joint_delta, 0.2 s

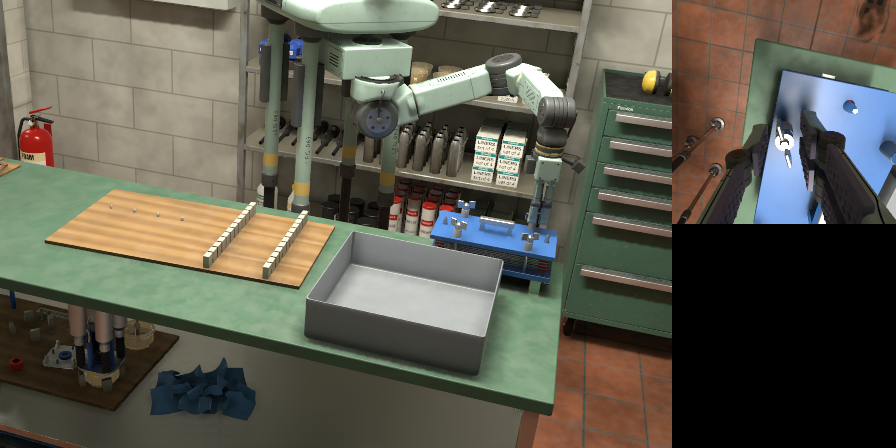R joints -75 110 87 100 70 89 -83, 688 197 145, 0 0 -100, 85 -53 0, 29. Torso joints 602. Base. Camera 1988 -1041 870, -80 43 -42, 45 89 7

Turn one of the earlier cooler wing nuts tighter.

R500500500500500500500484
